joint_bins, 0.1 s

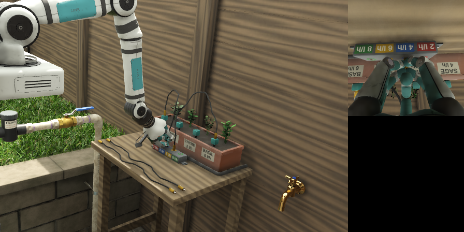R joints 0 68 103 -1 -38 -33, 687 -1 859, 73 0 -69, 57 55 61, 13, tips 0 -13 146, 12 -10 145, 3 9 140, 13 -17 93, -8 2 141. Torso joints 865. Camera -270 -1042 1432, 65 69 -31, 75 -66 10

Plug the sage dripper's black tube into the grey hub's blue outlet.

128 130 127 128 128 128 29 128 127 128 130 133 129 128 128 128 128 128 128 128 128 128 128
